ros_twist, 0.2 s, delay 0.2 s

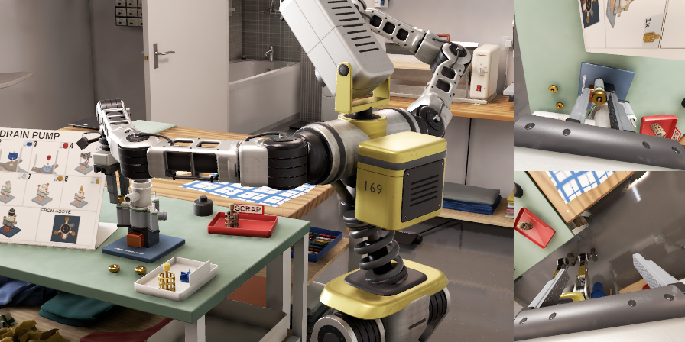R 370 -350 360, 0 0 -100, 0 -100 0, 110. L 561 278 138, -3 -3 -100, 31 -95 2, 31. Base. Camera -962 1222 704, 71 -65 -27, -68 -74 0

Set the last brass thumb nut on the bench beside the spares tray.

right_twist: {linear: {x: 0.000, y: 0.000, z: 0.000}, angular: {x: 0.00, y: 0.00, z: 0.00}}
right_gripper: {position: 0.110}
left_twist: {linear: {x: 0.005, y: -0.001, z: 0.041}, angular: {x: -0.04, y: -0.06, z: -1.93}}
left_gripper: {position: 0.031}
cmd_vel: {linear: {x: 0.000, y: 0.000}, angular: {z: 0.00}}
